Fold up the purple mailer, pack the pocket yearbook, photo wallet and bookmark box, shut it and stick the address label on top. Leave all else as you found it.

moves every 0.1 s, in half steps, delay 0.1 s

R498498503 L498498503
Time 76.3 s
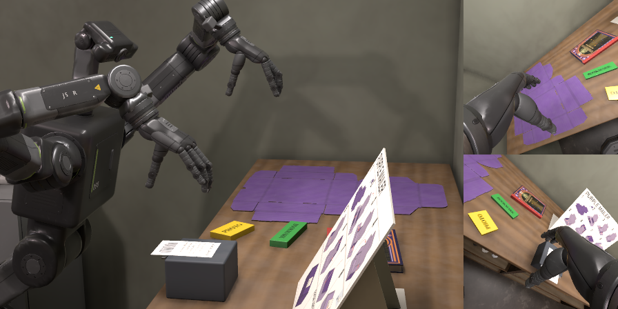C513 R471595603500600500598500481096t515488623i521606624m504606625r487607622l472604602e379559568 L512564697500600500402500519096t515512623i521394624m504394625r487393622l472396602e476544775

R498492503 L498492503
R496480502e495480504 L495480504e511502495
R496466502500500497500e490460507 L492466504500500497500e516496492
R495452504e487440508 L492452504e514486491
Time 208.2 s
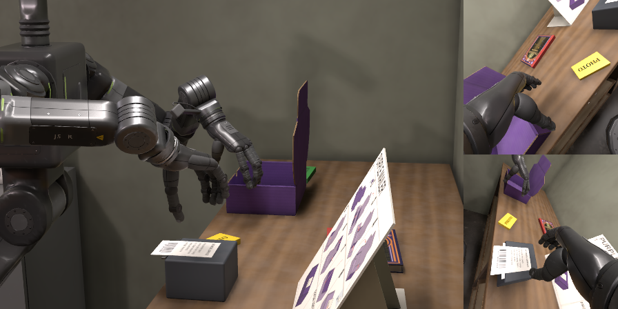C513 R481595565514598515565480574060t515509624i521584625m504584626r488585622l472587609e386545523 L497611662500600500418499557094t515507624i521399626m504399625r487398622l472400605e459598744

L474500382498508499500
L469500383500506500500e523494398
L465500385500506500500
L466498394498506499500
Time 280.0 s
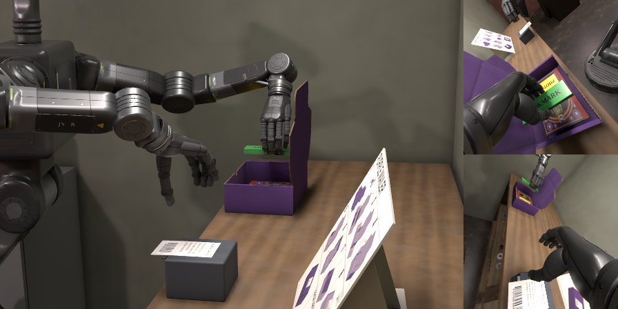C513 R475595592513598516561479576070t515505624i521589625m504589625r488590622l472592608e382544545 L524605723500600500524500597034t515482625i521433625m504433625r487433622l472437609e461572764

L496598492
L498588499
L498572503
L496550502
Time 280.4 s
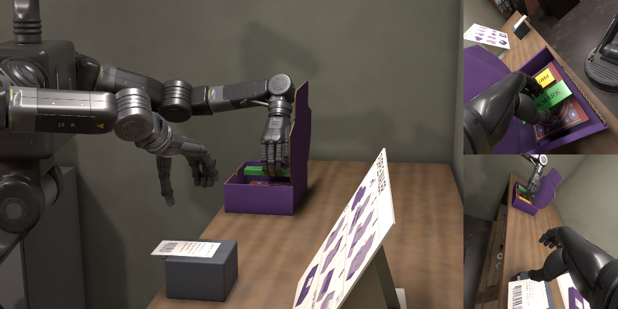C513 R475595591513598517562479576070t515505624i521589625m504589625r488590622l472592608e382544545 L523621721500600500524500597034t515482625i521433625m504433625r487433622l472437609e459579762

L499524502
hold
hold
Li499509498m501507497r501503499
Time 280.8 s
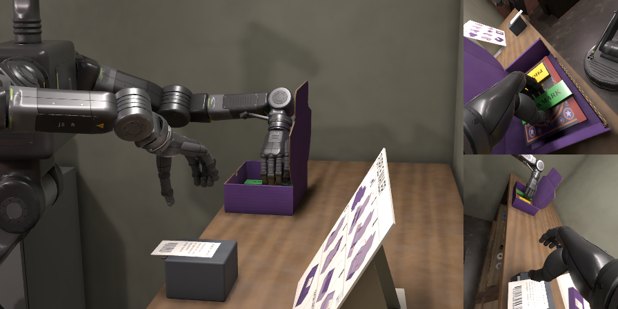C513 R475595591513598517561479576070t515505624i521589625m504589625r488590622l472592608e382544545 L523628721500600500524500597034t515482625i521433625m504433625r487433622l472437609e459582761

hold
Lt499490498i500504499m500504499r500502500
Lt500499500i501500500m499500500r499500500
Lt500501500i501499500m499499500r499499500l500499500
Lt500501500i500498500m500498500r500498500l500498500
Lt500501500i500498500m500498500r500497500l500497500
Lt500502500i500497500m500497500r500497500l500496500
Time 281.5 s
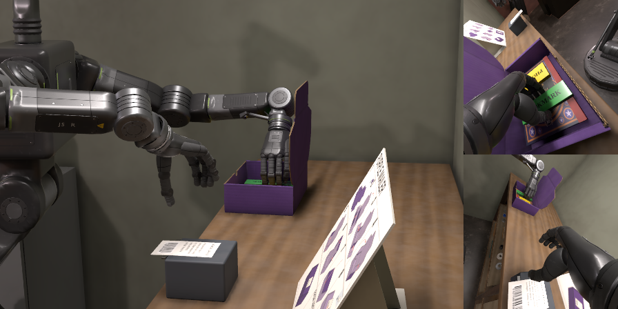C513 R475595591513598517561479576070t515505624i521589625m504589625r488590622l472592608e382544545 L523628721500600500524500597038t515485625i522431625m503432625r487432622l472436609e459582761

Lt500507500i500490500m500489500r500488500l500488500
Lt500505500l500487500
Lt500502500l501488500
Lt500498500m501497500l500492500
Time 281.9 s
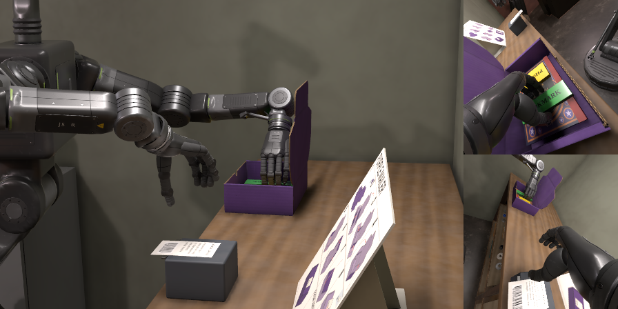C513 R475595591513598517561479576070t515505624i521589625m504589625r488590622l472592608e382544545 L523628721500600500524500597052t515489625i521423626m503422625r487422622l472425609e459582761

Lt500497500
hold
L499474502
L499432502
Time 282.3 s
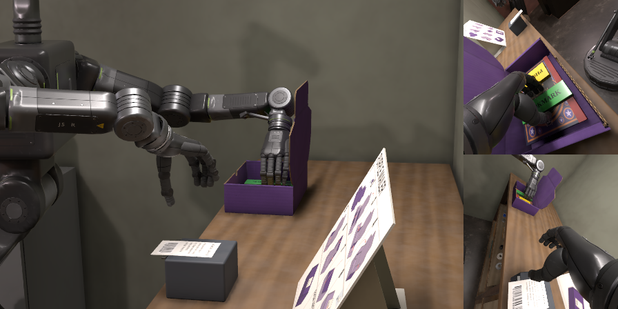C513 R475595591513598517561479576070t515505624i521589625m504589625r488590622l472592608e382544545 L523628721500600500524500597052t515487625i521420625m504420625r487419622l472417609e459582761

L499394502e509458519
L496382502
L496406502
L498448503
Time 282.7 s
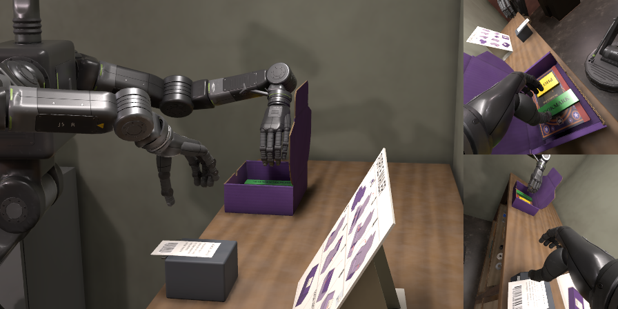C513 R475595591513598517561479576070t515505624i521589625m504589625r488590622l472592608e382544545 L523608721500600500524500597052t515487625i521420625m504420625r487419622l472417609e460575764

hold
L499498502
hold
hold
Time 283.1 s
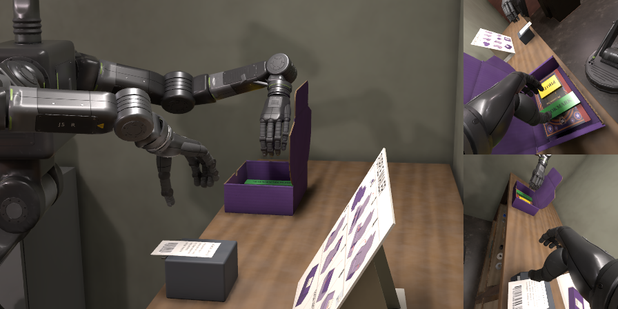C513 R475595591513598517561479576070t515505624i521589625m504589625r488590622l472592608e382544545 L523605721500600500524500597052t515487625i521420625m504420625r487419622l472417609e461573764

hold
R526492536502512497500t500497500i500503500m500503500r500503500l500502499 L496482512497486498500t500495500i500504500m500505500r500505499l500504500
R555484570504524491500 L495466521492470497500i500503500m500501500l500505500
R575478594508532486500 L493456530491460496500t500498500i500502500m500502500r500502500l500501500
R577476595509532484500l501500500e571566507 L492458529491460496500t500498500i500502500m500501500r500501500l500502500
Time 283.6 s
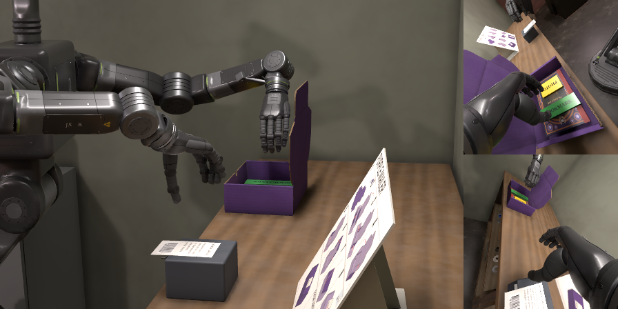C513 R480594597516597517566477571074t515503625i521591625m504591625r488592622l472593608e386548545 L523602723501600498515501599046t515484625i521423625m504422625r487423621l472421609e459574768

R577476595509532484500l501499501e585564515 L493456527491462496500t500492498i500505499m500504499l500501500
R577476595509532484500e594566524 L491456526491462496500t500498500i500501500m500501500
R576478593508532486500l500501500 L491458526490462497500t500493499i500504500m500502500
R576478593509532484500 L493456527489460495500t500503501i500498501m500500501
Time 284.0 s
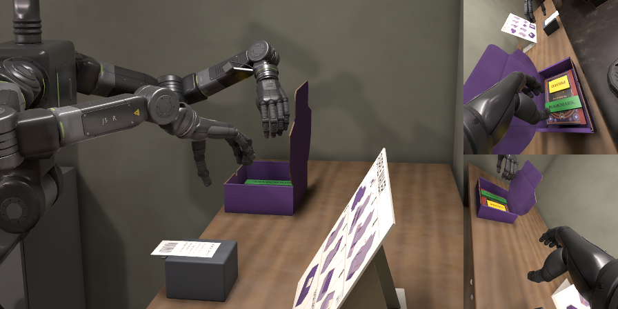C513 R496590615529594517577467554076t515502624i521592625m504592625r488592622l473593608e401561547 L522594728505600493489507599038t515478624i521426625m504424625r487424621l472422609e453577778

R576476593509532484500 L493458527491462496500i500499500
R575476594509532484500 L491456526491462496500
R575476594509532484500 L491456526491462496500
R570480588508532486500 L491458526491462496500
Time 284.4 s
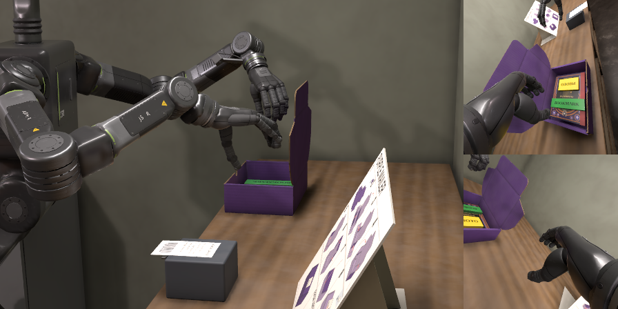C513 R512586633540590516583457535076t515502624i521592625m504592625r488592622l472594607e423575559 L521585732510599489464514592041t515481625i521425625m504424626r487424621l472422609e447578786

R546484559505522489500 L491456526491462496500
R518492526 L491458523491462496500
L491454523491460496500
L490454520491462496500
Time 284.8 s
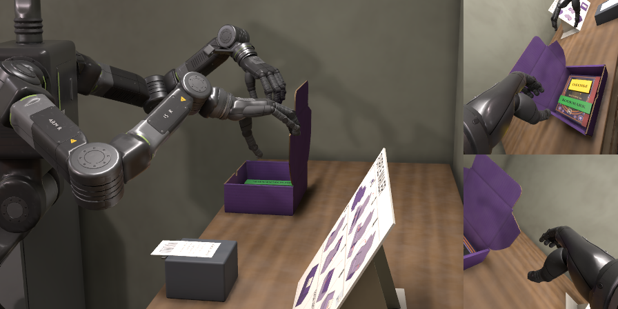C513 R522584645548587512584450521076t515502624i521592625m504592625r488592622l472594607e436583572 L520577738517598486441521578041t515481625i521425625m504424626r487424621l472422609e442578792

L492456521491460496500
L492460521491462496500
L492458524491462496500e482486521
L494458522492464497500
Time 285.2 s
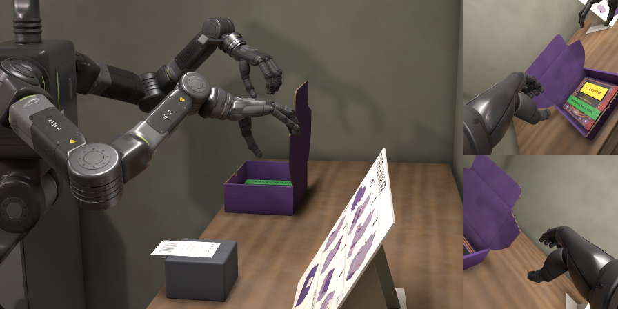C513 R522584645549586512584450521076t515502624i521592625m504592625r488592622l472594607e436583572 L519569742523596485423528558041t515481625i521425625m504424626r487424621l472422609e438576797

L495470514495476496500
L495488504498490499500
hold
hold
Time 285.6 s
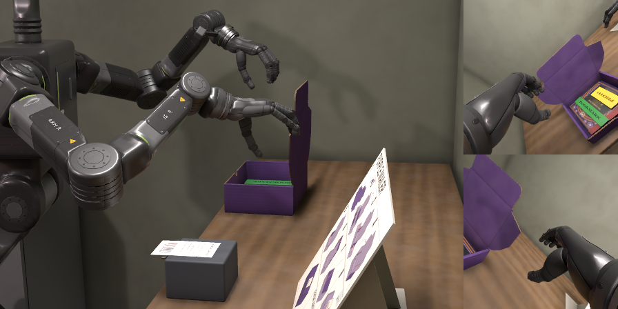C513 R522584645549586512584450521076t515502624i521592625m504592625r488592622l472594607e436583572 L518564745528595486415531543041t515481625i521425625m504424626r487424621l472422609e436574799

hold
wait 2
L497496498
hold
L498498496
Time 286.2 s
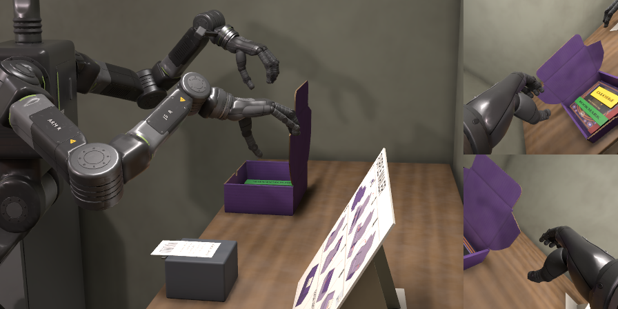C513 R522584645549586512584450521076t515502624i521592625m504592625r488592622l472594607e436583572 L518564745528595486415531543041t515481625i521425625m504424626r487424621l472422609e436574799

L497498498
hold
hold
B501504498
B503515491
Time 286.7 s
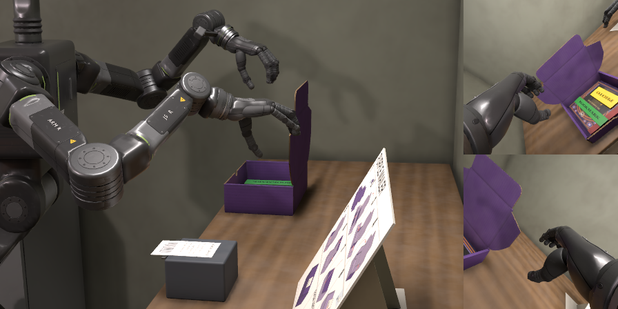C513 R522584645549586512584450521076t515502624i521592625m504592625r488592622l472594607e436583572 L518564745528595486415531543041t515481625i521425625m504424626r487424621l472422609e436574799

B506527483
B508532480
B506526485
hold
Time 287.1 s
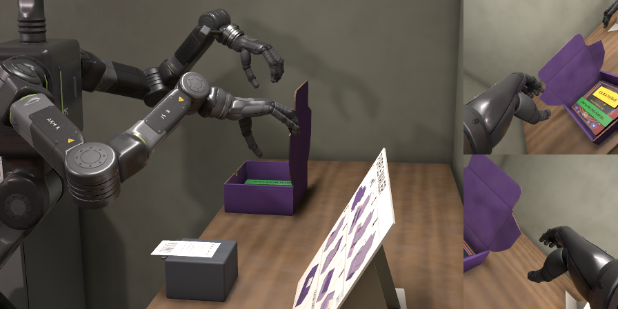C513 R522584648549586510585450517076t515502624i521592625m504592625r488592622l472594607e434583580 L523563748527595485417531547041t515481625i521425625m504424626r487424621l472422609e443574806

hold
hold
hold
hold
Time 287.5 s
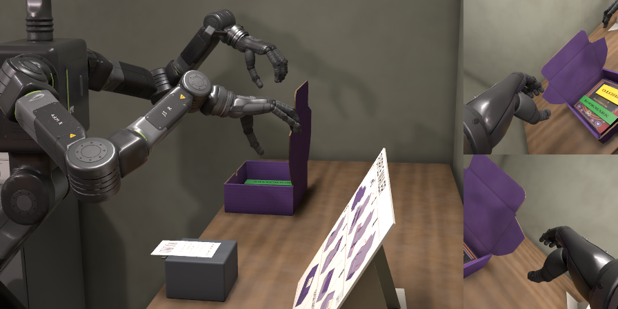C513 R523583649549586510585450516076t515502624i521592625m504592625r488592622l472594607e433583581 L524563749527595485418531548041t515481625i521425625m504424626r487424621l472422609e446574808

hold
hold
hold
L496496495
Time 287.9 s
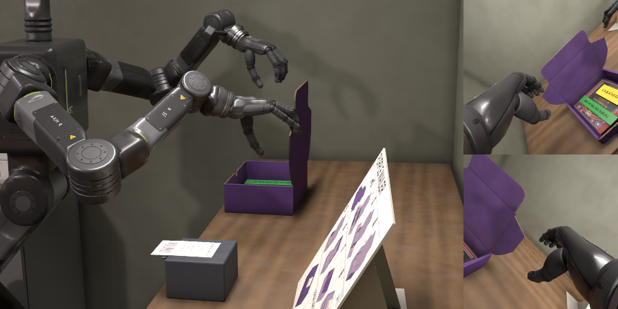C513 R523584650549587510585450517076t515502624i521592625m504592625r488592622l472594607e433583582 L524564750527595484418531547041t515481625i521425625m504424626r487424621l472422609e445574808

hold
hold
L517486470500492497500
L534472440498484493500
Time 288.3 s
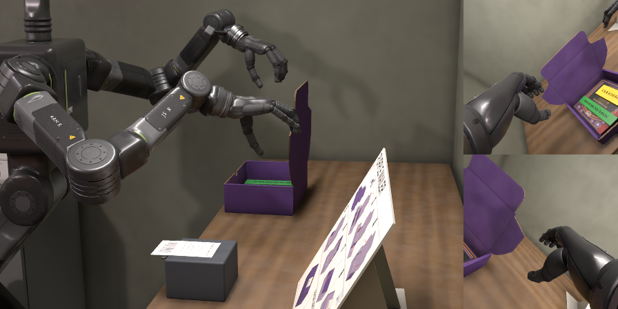C513 R523584649549586510585450516076t515502624i521592625m504592625r488592622l472594607e433583582 L524564749527595484418531547041t515481625i521425625m504424626r487424621l472422609e445574808

L546462417497480490500
L547462415497480490500
L546464417497480490500
L543464420497480490500
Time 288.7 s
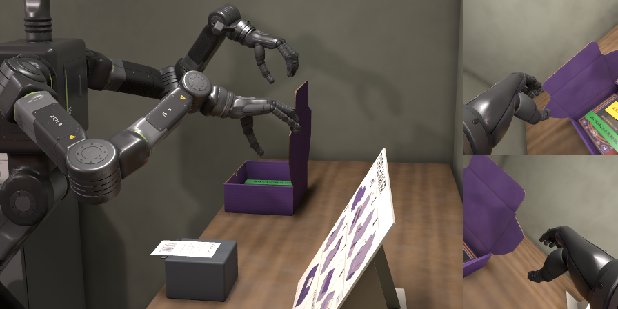C513 R523584650549587510585450516076t515502624i521592625m504592625r488592622l472594607e433583582 L533558736533593486414536537041t515481625i521425625m504424626r487424621l472422609e456572796

L543464420497480490500
L540464425497480490500
L527476450
L510488480500494497500
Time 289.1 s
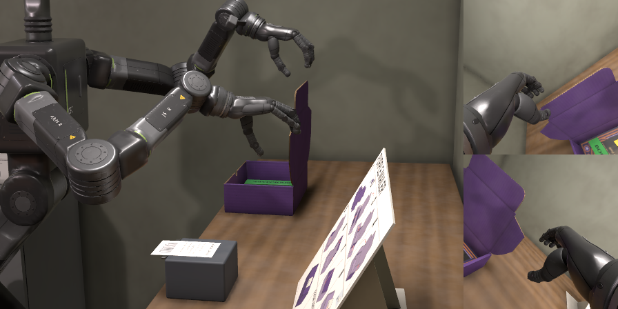C513 R523584649549586510585450516076t515502624i521592625m504592625r488592622l472594607e433583582 L542551721540591489412541524041t515481625i521425625m504424626r487424621l472422609e466568781

hold
hold
hold
hold
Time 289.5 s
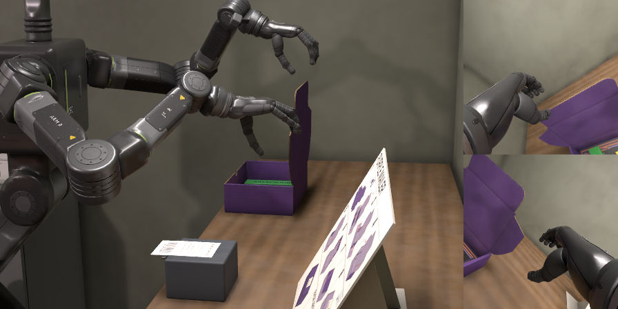C513 R523584649549586510585450516076t515502624i521592625m504592625r488592622l472594607e433583582 L544550718541591490412542522041t515481625i521425625m504424626r487424621l472422609e468566778

hold
R499498502 L499500502
hold
R498498503
hold
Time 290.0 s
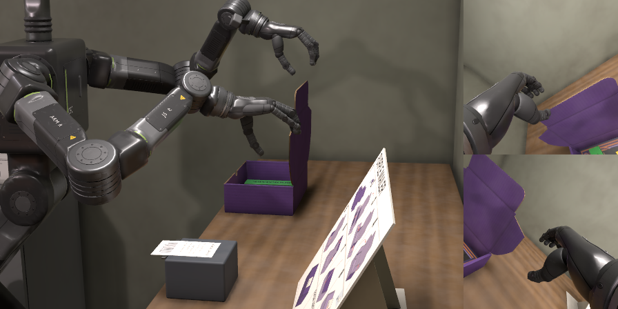C513 R523584650549586510585450516076t515502624i521592625m504592625r488592622l472594607e433583582 L544550718541591490412542522041t515481625i521425625m504424626r487424621l472422609e467567778

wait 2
L498526503t500494500i500505500m500506500r500505500l500504500
L499552504
R499498502 L501572506i500505500m500506500r500505500l500504500
L501566506t500495500i500505500m500506500r500505500l500504500
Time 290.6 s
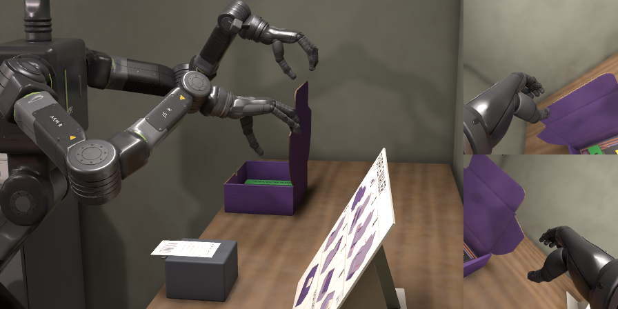C513 R523584650549586510585450516076t515502624i521592625m504592625r488592622l472594607e434583582 L544555719541591490412542522034t515477625i521428625m504429626r487427621l472425609e466570779

L499544504t500495500i500505500m500506500r500505500l500505500
Li500505500m500506500r500505500l500505500
Lt500495500i500505500m500506499r500505500l500505500
Lt499495500i500505500m500506499r500505500l500505500
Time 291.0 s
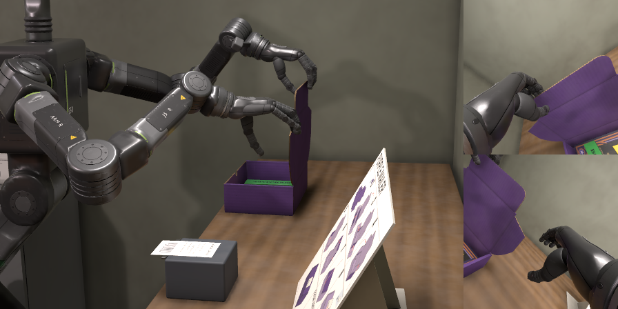C513 R523584650549586510585450516076t515502624i521592625m504592625r488592622l472594607e434583582 L544565719541591490412542522022t516472625i521434625m504436626r487433621l472430609e464576781

Li500505500m500506500r500505500l500506500
Lt500495500i500505500m500505500r500505500l500506500
Lt500495500i500505500m500505500r500505500l500506500
Lt500495500i500505500m500506500r500505500l500506500
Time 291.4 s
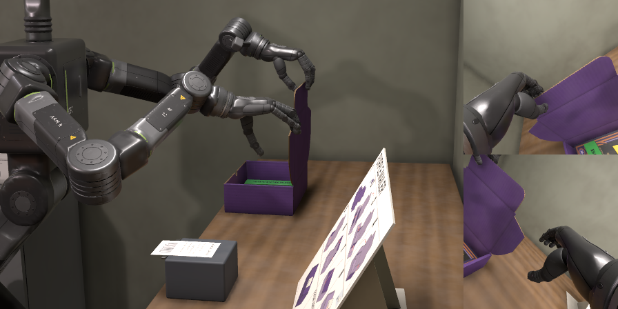C513 R523584650549586510585450516076t515502624i521592625m504592625r488592622l472594607e434583582 L544565719541591490412542522011t515467625i521440625m504442626r487439621l472437610e464576781

Lt500494500i500505500m500505500r500505500l500506500
Lt500494500i500506500m500505500r500505500l500503500
Lt500498499m500501499r500505500
L494500501500500497500t502483493i499507497m500505497r501506499l501503499
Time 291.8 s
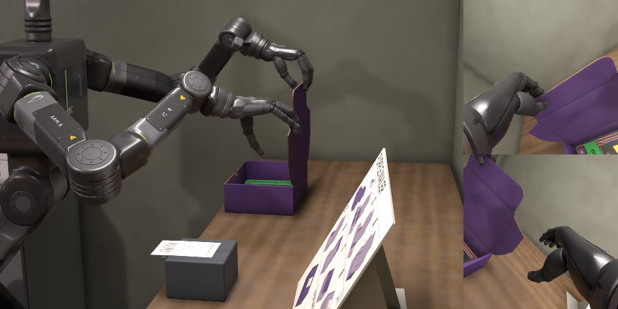C513 R523584650549586510585450516076t515502624i521592625m504592625r488592622l472594607e434583582 L544564719541591490412542522002t515463626i521446626m504447626r487445622l472442610e464576781

L478506506497500488500t504468484i498514493m500509495r501504498
L460510511493500475500t506458475i498519489m501511493r501506497l501504499
L460516511489500467500t506460477i499518490m501511494
L478522506489500465500i499519490m501512493e452556535
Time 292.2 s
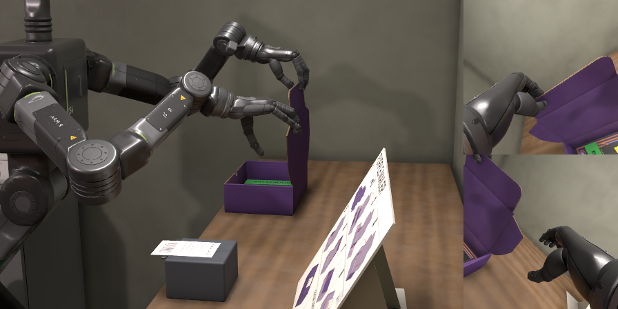C513 R523584650549586510585450516076t515502624i521592625m504592625r488592622l472594607e434583582 L541565720548587489416549522000t515460624i520448625m504448625r487446622l472443610e460580785

L506530499489498465500
L528542493490498466500m500512494l502505498
L540556489489498467500t505462478
L543568489489500467500
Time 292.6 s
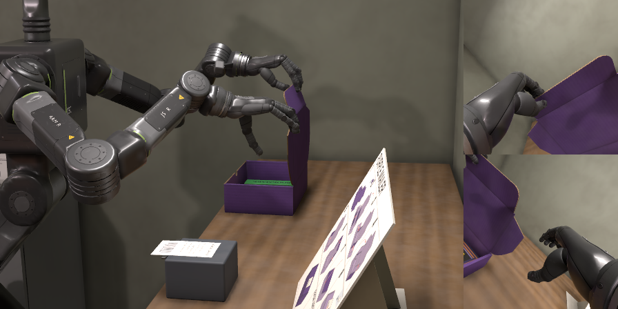C513 R522583650549586510585450516076t515502624i521592625m504592625r488592622l472594607e434583582 L540566720568571484431570518000t515459624i522448625m505447625r487446622l472442610e453589789

L543570489489500467500l500502500
L540566489491500469500
L537562490490498470500t505462477r501504499
L537562490491498471500
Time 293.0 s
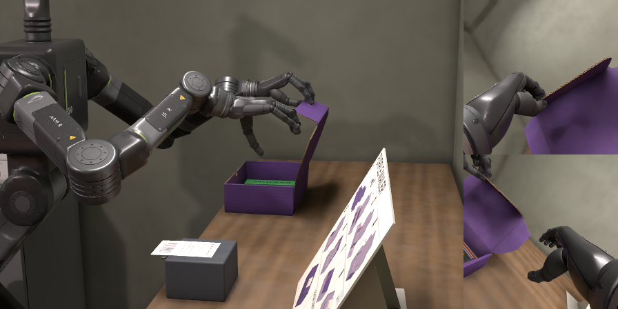C513 R523584650549586510585450516076t515502624i521592625m504592625r488592622l472594607e434583582 L549576718583552479449585513000t515460624i522448625m505448625r487448621l473446609e446603782

L537560490491500471500t506461477i497518491r501503499l500501500
L533562492492500474500
L519552494495500486500
hold
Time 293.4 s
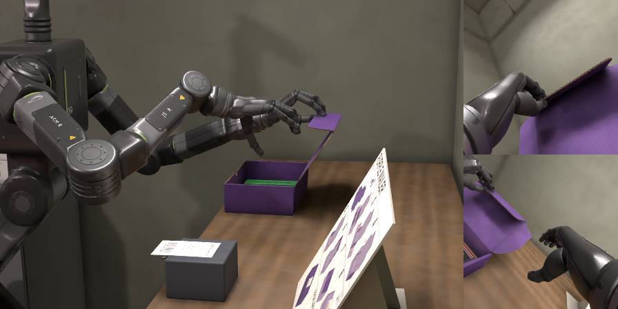C513 R523584650549586510585450516076t515502624i521592625m504592625r488592622l472594607e434583582 L556584716592532477469595508000t516460624i522448625m505447625r488448621l473447609e438618760

L498516499l500501500
hold
hold
R530502507 Lt504464481i497517492m500512495r500503499l500501500
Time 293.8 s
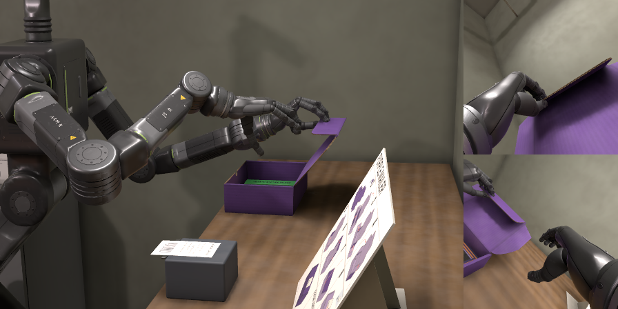C513 R523584650549586510585450516076t515502624i521592625m504592625r488592622l472594607e434583582 L558587716593530477471596508000t516460624i522448625m505447625r488448621l473448609e436619752

R564504514 L496512499t502482493i499508497m500505498r500501499
R585506520 Lt500501500i499500500m499500500r501500500l500499500
R585506520 Li499499500m500499500r500499500l500498500
R582506520 L496508499t500502500i499499500m500499500r500499500l500497500
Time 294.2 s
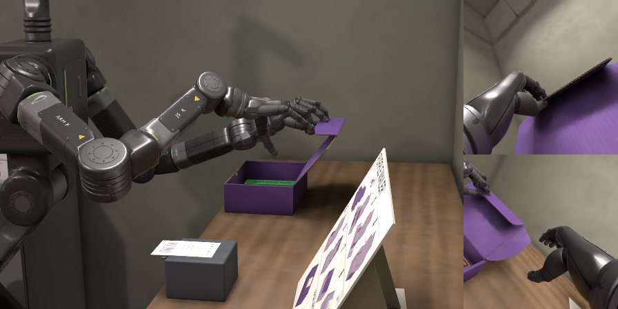C513 R533585652549587510585450516076t515502624i521592625m504592625r488592622l472594607e439583588 L557587716593530477471595507000t516461624i523446625m505446626r488447622l473448609e436620752

R577506519 Lt500502499i500499499m501499499r500498499l500497500
R549502514 L496502499t500504500i500498499m500497499r500497499l500495500
R521500505 L492498501t500509500i500491499m500490499r500488500l498488500
L474482508502502507500t500514501i499483499m499488499r500482500l500488500
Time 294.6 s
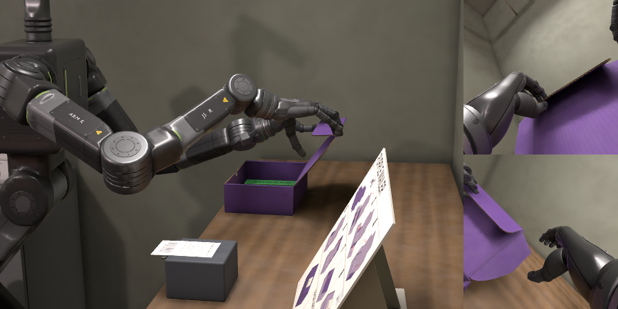C513 R548586655549587510585450517076t515502624i521592625m504592625r488592622l472594607e447582596 L557588716592531477470595507006t516463624i522443625m506442626r488444621l473444609e435620753

L452466515504504515500t499517500i499477498m498482498r500477499l500482500
R496496502 L437452526507506525500t499519500i498474498m498479498r500481499l499481501
L432448532510508534500t500519500i499480500m498473497r500485500l499478500
L435448545512510538500t500518500i499488501m499476498r500486501l500484499
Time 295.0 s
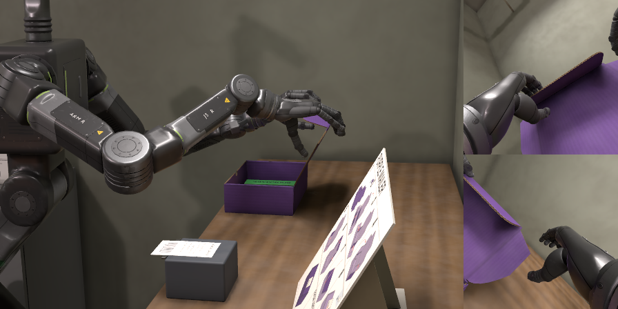C513 R548586655549586510585450516076t515502624i521592625m504592625r488592622l472594607e447582597 L549582719589539476462592510045t515481624i522419624m504423624r488420621l472424610e437614775

L444450556513512539500i500496502m500490501r500491501
L462456579513518537500m501501502l501495498
L479460596512522534500m501506503e477340624
L489466601512522528500e466346601
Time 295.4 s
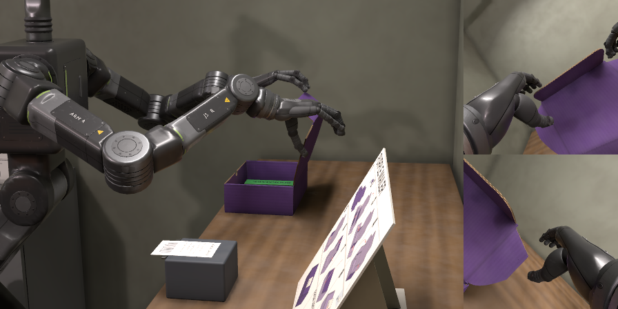C513 R548586655549586510585450516076t515502624i521592625m504592625r488592622l472594607e447582597 L539574729574562474442578522078t515498625i521407625m503403624r488408622l472408608e440589804

L493468591510518524500e463372572
L501474577508518523500
L531492560507518520500
L565512540507518518500
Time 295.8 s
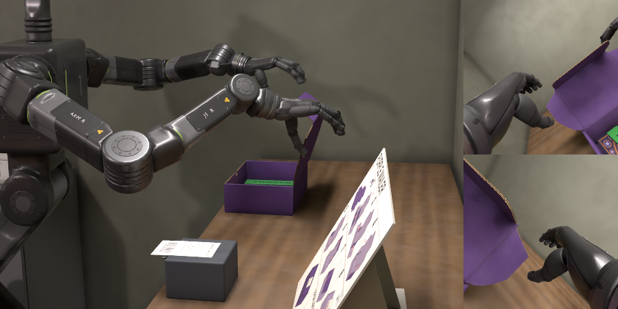C513 R548586656549586510585450516076t515502624i521592625m504592625r488592622l472594607e447582597 L537570748558576471433565535077t515499624i521407626m504407625r488408622l473408608e434564820

L594530521508520516500
L605536509508520513500
L604538504509518511500
L596538498509516509500
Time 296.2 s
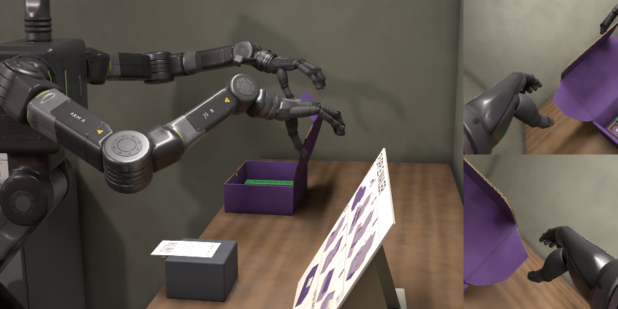C513 R548586656549587510585450516076t515502624i521592625m504592625r488592622l472594607e447582597 L553575754545584469431555547077t515499624i521407626m504407625r488408622l473408608e445561812

L580544482505510506500
L565550465
L538538468
L515516483501500498500
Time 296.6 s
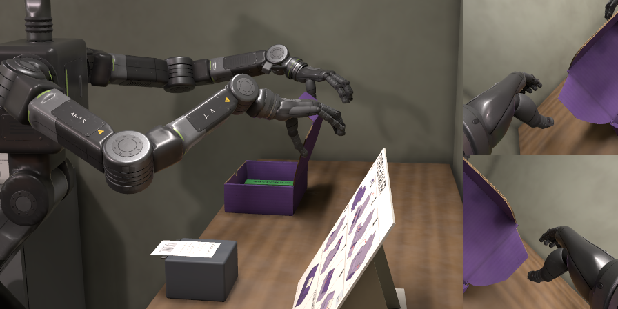C513 R548586655549586510585450516076t515502624i521592625m504592625r488592622l472594607e447582597 L570584752538587468432550554077t515499624i521407626m504407625r488408622l473408608e461564793

hold
hold
L496498499
R501498506 L497498490
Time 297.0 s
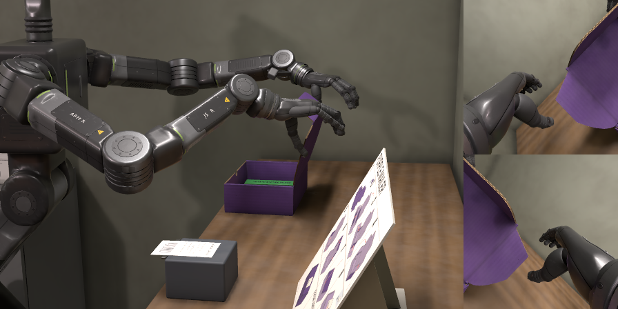C513 R548586655549586510585450516076t515502624i521592625m504592625r488592622l472594607e447582597 L572586750539587469433550555077t515499624i521407626m504407625r488408622l473408608e462565790

R504500518500502500500 L497498473
R508500530 L495498459500502500500
R509500536e519494529 L494500454
R501496533500502500500 L488498462
